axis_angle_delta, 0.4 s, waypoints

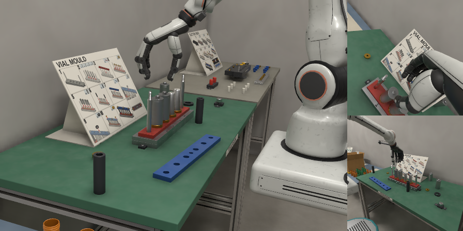R 585 -120 228, 2 1 -100, 91 41 2, 56, tips 22 28 176, 29 105 178, 5 105 178, -17 106 173, -39 109 155. Base. Camera 31 1015 480, 38 -88 -30, -91 -41 5

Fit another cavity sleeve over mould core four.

position: 0.0 0.1 0.0; thumb: 0.0 0.0 0.0; index: 0.0 0.0 0.0; middle: 0.0 0.0 0.0; little: 0.0 0.0 0.0
base: -0.3 -3.2 0.0
